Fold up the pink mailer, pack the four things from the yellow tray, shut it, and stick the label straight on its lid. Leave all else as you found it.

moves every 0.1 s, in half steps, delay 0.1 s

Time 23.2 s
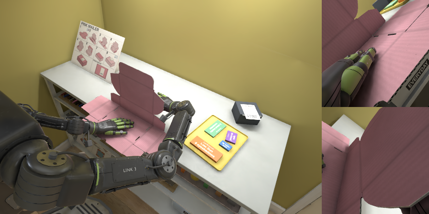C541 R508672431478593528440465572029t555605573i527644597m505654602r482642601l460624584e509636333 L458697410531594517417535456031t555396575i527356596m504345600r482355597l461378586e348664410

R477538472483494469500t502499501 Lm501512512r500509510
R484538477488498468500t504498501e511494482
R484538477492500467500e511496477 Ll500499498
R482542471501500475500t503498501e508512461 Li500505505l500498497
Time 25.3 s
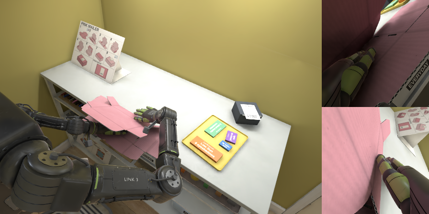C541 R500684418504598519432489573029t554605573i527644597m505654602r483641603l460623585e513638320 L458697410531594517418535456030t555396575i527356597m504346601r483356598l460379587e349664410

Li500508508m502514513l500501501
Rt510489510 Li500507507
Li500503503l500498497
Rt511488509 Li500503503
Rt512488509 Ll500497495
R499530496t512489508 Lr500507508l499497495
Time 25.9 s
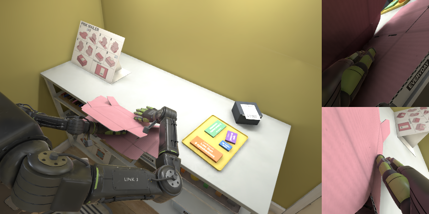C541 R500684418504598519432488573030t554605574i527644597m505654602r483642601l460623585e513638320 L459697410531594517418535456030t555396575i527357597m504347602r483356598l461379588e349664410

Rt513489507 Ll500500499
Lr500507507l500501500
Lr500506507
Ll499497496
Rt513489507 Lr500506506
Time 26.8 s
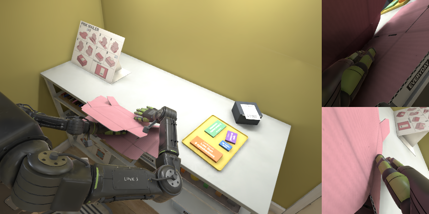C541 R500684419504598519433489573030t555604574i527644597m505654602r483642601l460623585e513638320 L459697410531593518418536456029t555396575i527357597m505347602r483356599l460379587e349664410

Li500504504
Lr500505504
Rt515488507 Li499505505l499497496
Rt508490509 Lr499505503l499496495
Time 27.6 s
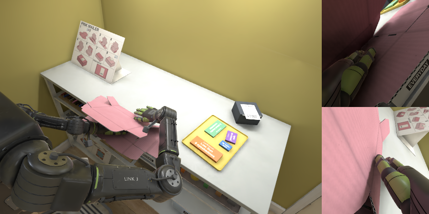C541 R500684419504598519433489573031t555603574i527644597m505654602r483640603l460623585e513638320 L459697410531594517418535456030t555396575i526357597m504346601r482355597l460378587e349664410

Rt506492508 Lm502514514l499498497
R504528499495498486500t505492508r500503496 Lr500501501
R521508514489498491500t505493508 Li500503504m502515514l499497496
R541488530482500498500 Li500503504r501504505
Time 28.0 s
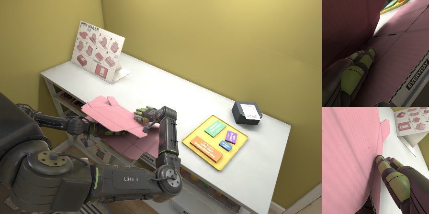C541 R500684419504598519432489573030t554604574i527644597m505654602r482642601l460623585e513638321 L458697410531594517417535456031t555396575i526356596m504345601r482356596l460379587e349664410

R566482540481506503500i499500500 Li500505505r500501502l499498496
R580488538487510509500t493498507 Li500507507m501516516r500502503
R589510527494518508500t487501508 Li500506506m501516516r500503504l500498496
R585530517498524504500t485502507 Li500504504m501517516r500504505l500501500
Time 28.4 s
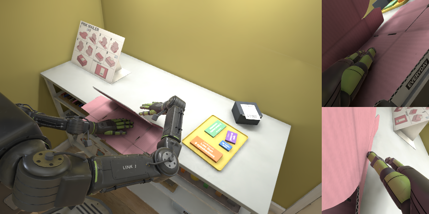C541 R509679425497600508434492575037t570597573i527644597m505654602r483642601l460623585e511632334 L458697410531594516417535456031t555396575i527356596m505345600r482354596l460378586e349664410

R553528508t488505501 Lr500504505l500498497
R519504507501506499500t496505496 Li499504505r500506507l500499498
R501498501501502499500t499504495 Lm501517515l500498497
R500496500t501502496 Ll500501500
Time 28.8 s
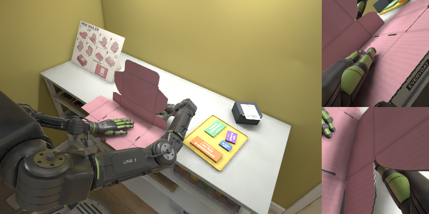C541 R520683427494600507443491582032t555602579i526644597m505654602r483642601l460623585e509631339 L458697410531593517418536456030t555396575i527357597m505346601r482355597l461379587e348664410

Li499503503r500505505l499498497
R497496500 Li499504503l499498498
R472490496500490497500 Li500503503l499498497
R447482489499482496500 Ll500497496
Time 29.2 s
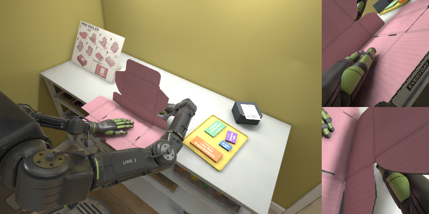C541 R520683427495600507443491582030t556604575i526644597m505654602r483642601l460623585e509631339 L459697410531593517418536456030t555396575i527357597m505347602r482356598l460379588e348664410

R436484482501482489500 Li500504504l500498497
R435492475504486483500 Li499503503r501504505
R444508470505490482500e517514450
R453522469508494485500e514514453 Li499504504
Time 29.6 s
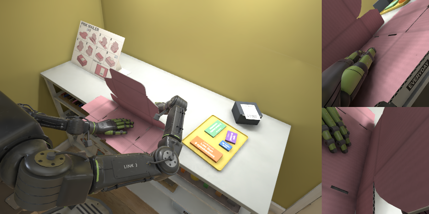C541 R509680424502600508434495575030t554604575i526644597m505654602r483642601l460623585e511633332 L458697410531593517418536456030t555396575i527357597m505347602r482355598l461379587e348664410

R463534471510496491500
R473538473514498495500
R484528482 Li499505505
R489520491 Lm500516515r500504504
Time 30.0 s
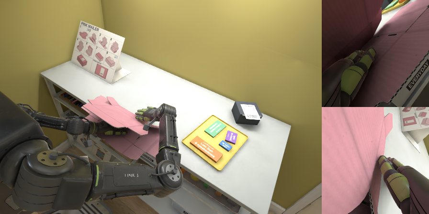C541 R502685419509598516432494573027t547607573i526644597m505654602r483642601l460623585e513637322 L459697410531593517418536456030t555396575i527357597m505347602r482355598l461379587e348664410

Li500505505r501504504
Rt513495503 Li500505506
Rt515494503
Rt516493503 Li500504505
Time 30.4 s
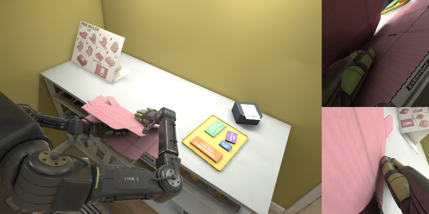C541 R501686418507598518432492573026t544609572i526644597m505654602r483642601l460623585e513638320 L459697410531593517418536456030t555396575i526357597m504346602r482355598l461379587e348664410

Rt521491503 Li500503504m501517516
hold
Rt521490504
Rt521490504 Li500504504
Rt523489504 Li500504505m501517515
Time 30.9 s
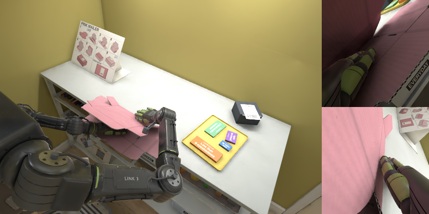C541 R501686419507598518433491574027t545608573i526644597m505654602r483642601l460623585e513638320 L458697410531593517418536456030t555396575i527357597m504346602r482355598l461379587e348664410

Rt524488504 Li500504504
Rt525487504 Li500502503
Rt526486503 Li500503503
Rt527485503 Lr501503504
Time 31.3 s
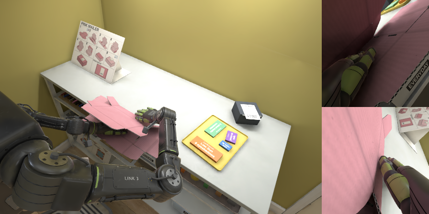C541 R501686419507598518433491574027t547607573i526644597m505654602r483642601l460623585e513638320 L459697410532593517418536456030t555396575i527357598m504347602r482356598l461379587e348664410

Rt528484503 Li500502502
Rt528485501
Rt528484501 Lr501502502
Li500502501
Rt528484501 Li500502501
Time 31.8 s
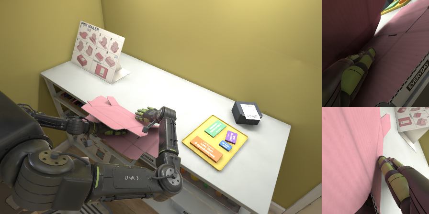C541 R501685419507598518434491575028t550606574i526644597m505654602r483642601l460623585e513638321 L458697410532593517418536456029t555396575i527357598m504347602r483355598l461378587e348664410

Rt529483500 Li500502500r501503503
Li500501499
Li500500498
Rt528483501 Li500500499m500516515r500503503
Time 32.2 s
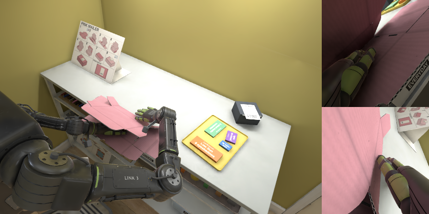C541 R501685419507598518434491575028t552606574i526644597m505654602r483642601l460623585e513638321 L458697409532593517418536456030t555396575i527357596m505347602r483355597l460378587e348664409

Li500499497
Li500499498
Rt529482501 Li500500501
Rt526484501 Li500499501r499504504l500499498
Rt527483501 Li500500502m499518517
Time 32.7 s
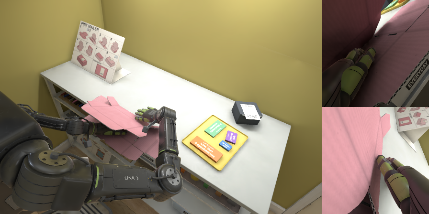C541 R501685419506598518434491575029t552605574i526644597m505654602r483642601l460623585e513638321 L458697409532593517418536456031t555396575i527356594m505346601r483355596l460378587e348664409

Li500501503r499504505
Rt526484501 Lr499505505l499499497
Rt528483501 Li500501501l499498496
Rt527484501 Li499503503r500504505l499498496
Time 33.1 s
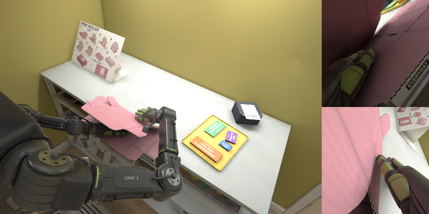C541 R501685419507598517435491575029t552605574i526644597m505654602r483642601l460623585e513638321 L458697409532593517418536456031t555396575i527355596m505346601r482355597l460379587e348664409

Li499504504m500518516r500505506l500500499
Rt525485502 Li500501500m500518516r500504505
Li500500499l501500500
Li500499498l500497496
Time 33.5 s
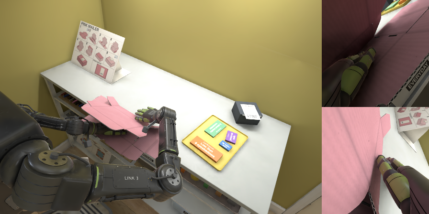C541 R501685419507598518434491575029t552605574i526644597m505654602r483642601l460623585e513638321 L458697409532593517418536456029t555396575i527357598m504347603r482356599l461380589e348664409

Li500499498r500503503l499497495
Rt526484502 Li500500497m500517514l499497495
Rr500499500 Lm500516514
Rt527484502r500503496 Li500502499r500503503l500498497
Li500498496l500501500
